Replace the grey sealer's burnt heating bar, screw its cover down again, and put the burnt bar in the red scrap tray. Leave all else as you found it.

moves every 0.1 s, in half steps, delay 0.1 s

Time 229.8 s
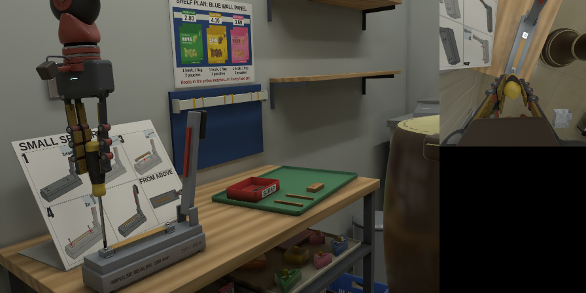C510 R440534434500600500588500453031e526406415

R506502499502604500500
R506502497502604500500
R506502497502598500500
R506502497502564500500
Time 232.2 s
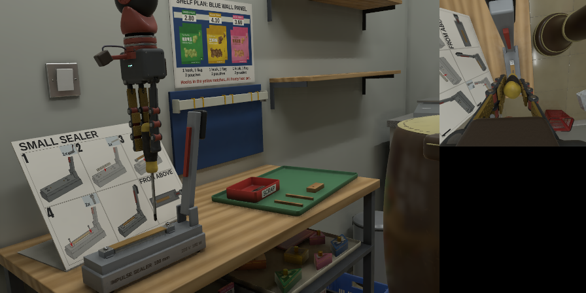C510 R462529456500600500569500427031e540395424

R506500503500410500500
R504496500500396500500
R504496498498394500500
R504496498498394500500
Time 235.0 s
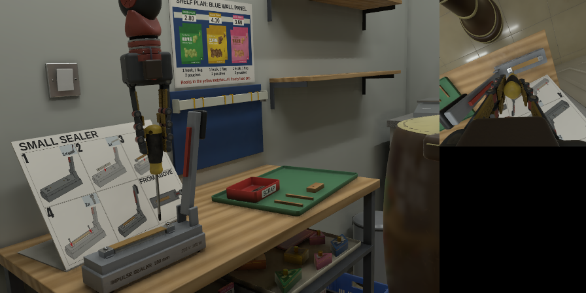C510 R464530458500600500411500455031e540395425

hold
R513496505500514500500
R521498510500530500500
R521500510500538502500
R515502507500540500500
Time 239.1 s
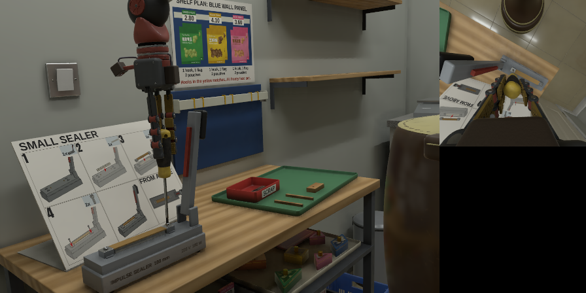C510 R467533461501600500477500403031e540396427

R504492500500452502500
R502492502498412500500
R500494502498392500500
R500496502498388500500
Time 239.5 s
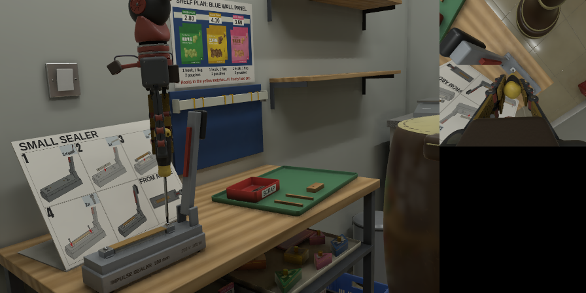C510 R467532461500600500520500402031e541396427

R500496500498388500500
R500496500498388502500
R500494500498388502500
R502496498500388502500
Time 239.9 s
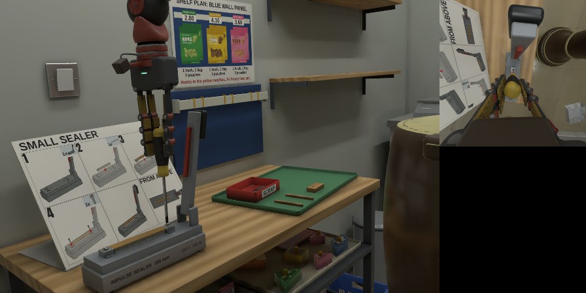C510 R466533462500600500586500449031e541396427

R500496498500388500500
R500496496500388500500
R500496496498386500500
R502496496498386500500
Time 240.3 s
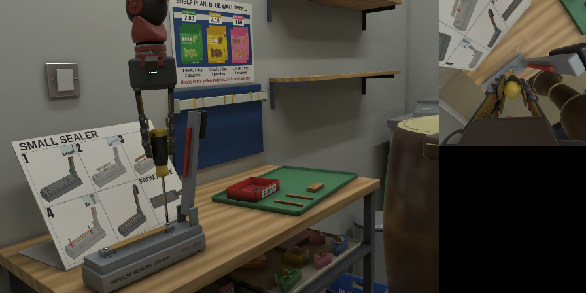C510 R466533461500600500596500529031e540396427

R502496498498388500500
R502494498498388502500
R504496496498388502500
R504496496500388502500
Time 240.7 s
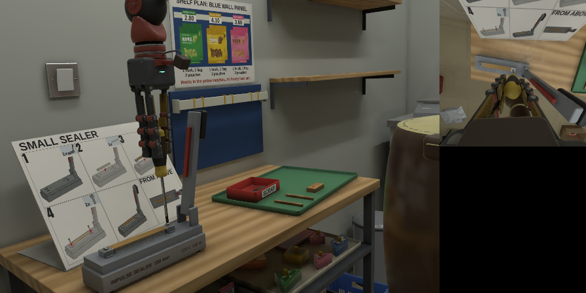C510 R465532461500600500543500590031e540396427

R504496496500386500500
R504494496500386500500
R506496495498388500500
R508496497498388502500
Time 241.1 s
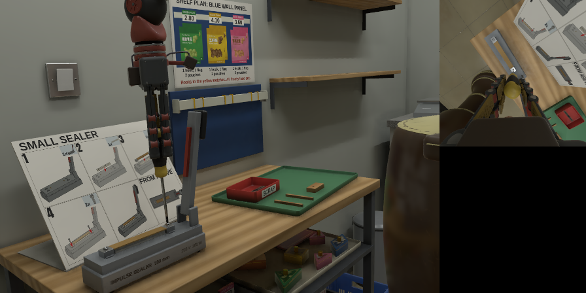C510 R466532460500600500462500592031e540396426

R508496497498388502500
R508494497500388502500
R506496499500386500500
R506496499500394500500
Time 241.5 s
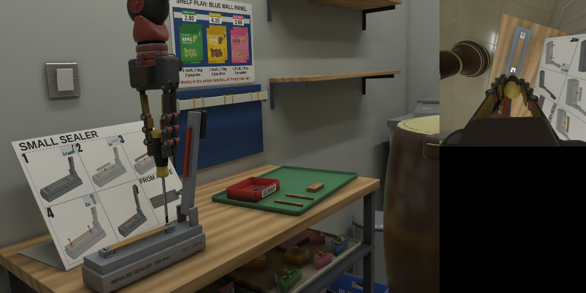C510 R467532460500600500406500534031e541396426

R504500500498434500500
R504502500500484500500
R502502500500542500500
R502500498502588500500
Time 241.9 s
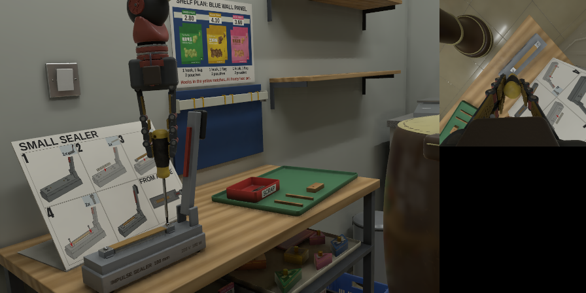C510 R467533460500600500400500501031e541396426

R500500498502610500500
R500500498502612500500
R500500500502612500500
R500500502500614500500
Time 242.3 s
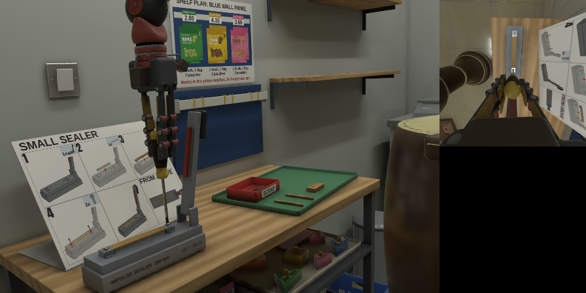C510 R466533460500600500430500571031e540396426

R500500502500614500500
R500500502502614500500
R502500502502614500500
R504500502502614500500
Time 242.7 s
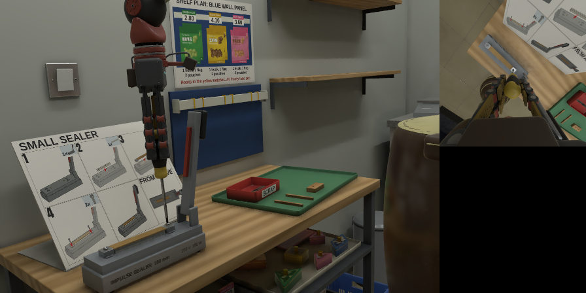C510 R465533461501600500506500600031e540397427

R504500502502614500500
R504500502502612500500
R504500502502612500500
R506498501502614500500
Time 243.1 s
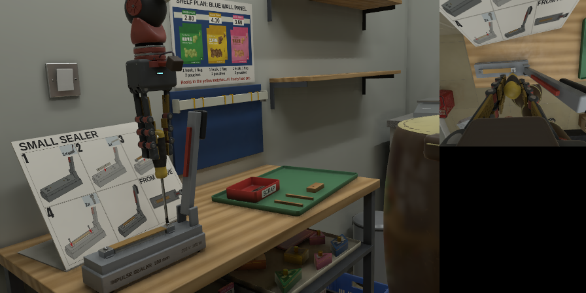C510 R465533461500600500577500564031e540397427

R506498501502614500500
R508500501502614500500
R508500501502612500500
R508498499502612500500
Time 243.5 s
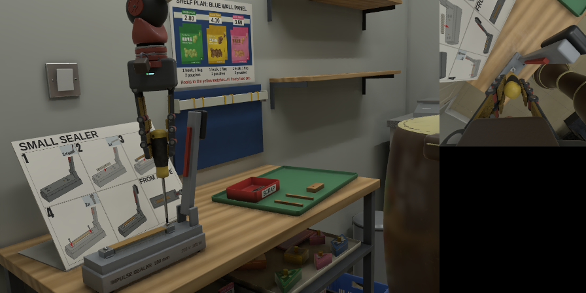C510 R466533462500600500599500485031e540397427

R506500499502614500500
R506500497502614500500
R506500497502612500500
R506500495502612500500
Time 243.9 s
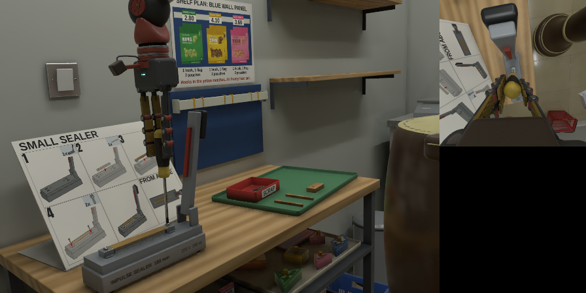C510 R467533462500600500555500417031e541397427

R506500495500612500500
R504500496500606500500
R504500498500566500500
R504500498500524500500
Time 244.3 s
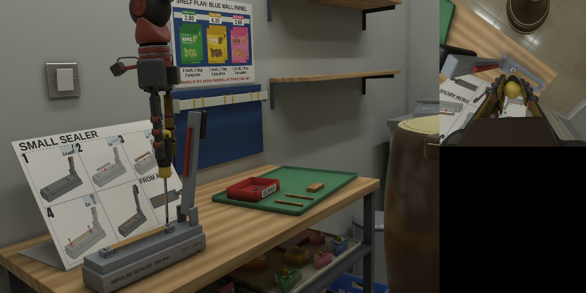C510 R467533461500600500481500402031e541396427

R504500498500504500500
hold
hold
R504496500
R504492500500492500500
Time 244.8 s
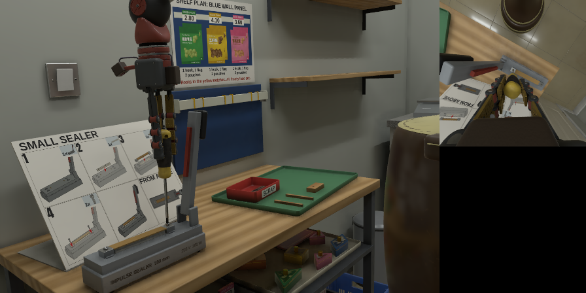C510 R467533461500600500477500403031e541396427

R502492500500452500500
R500492502500410500500
R500494502498390500500
R500494502498388500500
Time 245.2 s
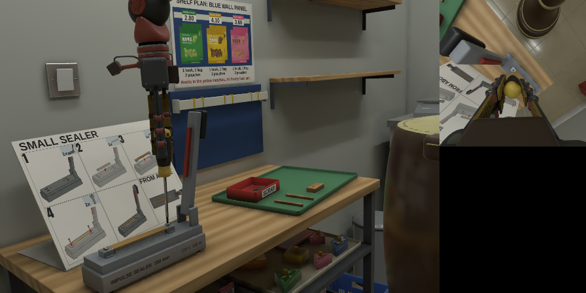C510 R467533462500600500520500402031e541396427

R500496502498388502500
R500496500498388502500
R500494498498388500500
R500494498500388500500
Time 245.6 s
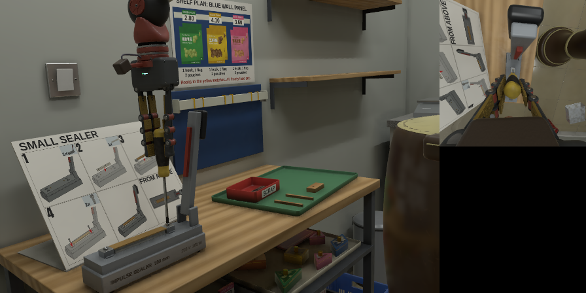C510 R467533462500600500586500449031e541396427

R498496498500388502500
R500496498498388502500
R502496496498386500500
R502496496498386500500
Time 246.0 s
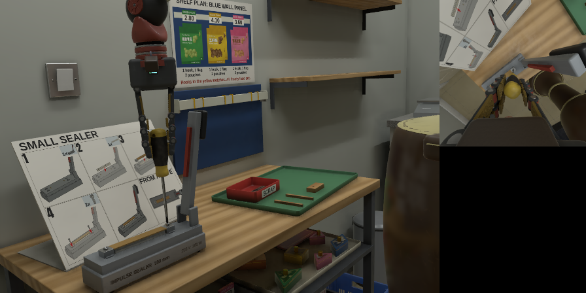C510 R466533462500600500596500529031e540397427

R502496496500388500500
R502494496500388502500
R504496496498388502500
R504496496498388500500
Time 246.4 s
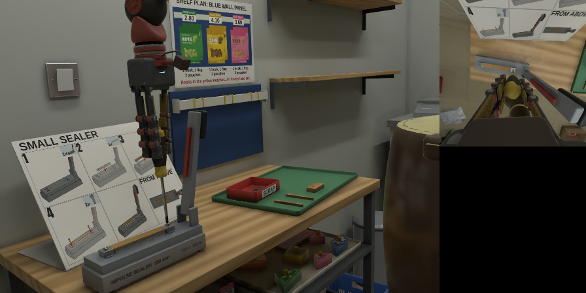C510 R465533461500600500543500590031e540396427

R504496496500386500500
R504496496500386500500
R506496495498388500500
R508496497498388500500
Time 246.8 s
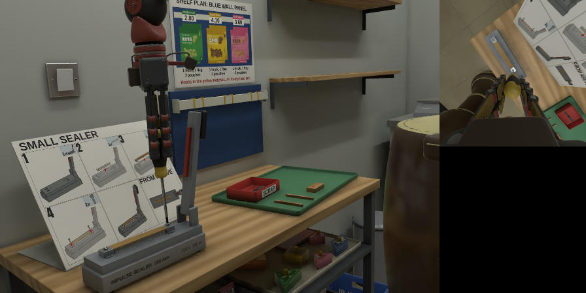C510 R466533460500600500462500593031e540396426

R508494499498388502500
R506494499498388502500
R506496499500386500500
R506498499500394500500
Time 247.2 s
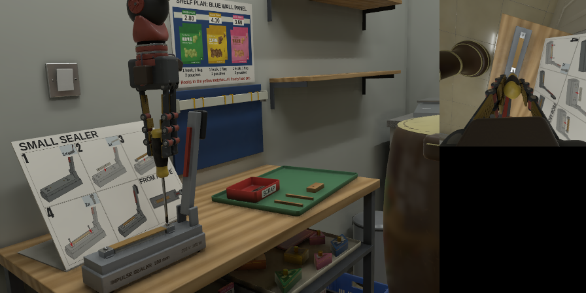C510 R467532460500600500406500535031e541396426

R504500500500434500500
R504502500500482502500
R504502498500542502500
R502502498502588500500
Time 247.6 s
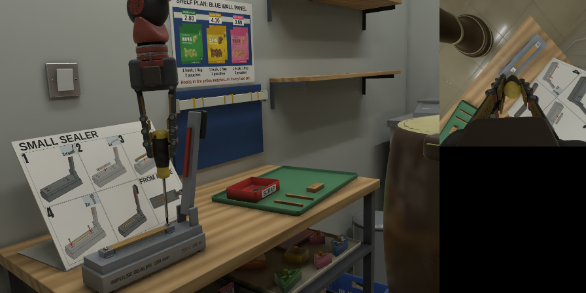C510 R467533460500600500400500500031e541396426

R498500498502610500500
R498500500502614500500
R500500500502614500500
R500500502502614502500
